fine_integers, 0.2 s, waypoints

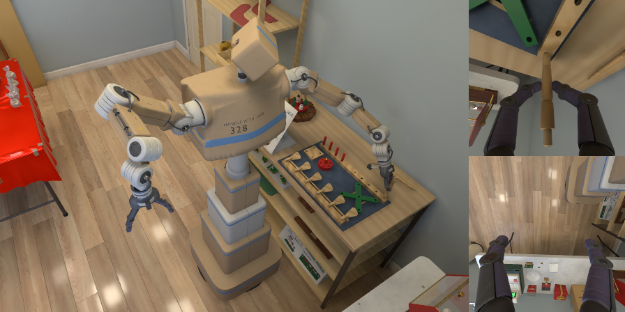R 288 -521 467, 0 0 -100, 0 100 0, 126, tips 0 -74 146, 0 74 147. L 466 607 123, 41 23 -88, -50 87 0, 12, tips 0 15 145, 0 -14 146. Base. Camera 959 -619 1417, -59 37 -72, 52 86 2
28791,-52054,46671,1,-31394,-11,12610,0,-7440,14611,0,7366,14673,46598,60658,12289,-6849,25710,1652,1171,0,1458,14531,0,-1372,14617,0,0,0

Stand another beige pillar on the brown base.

28785,-52054,46675,3,-31409,-4,12610,0,-7436,14613,0,7360,14675,46540,60640,13463,-6847,25722,1643,1,0,-96,13860,0,904,13542,21,0,0
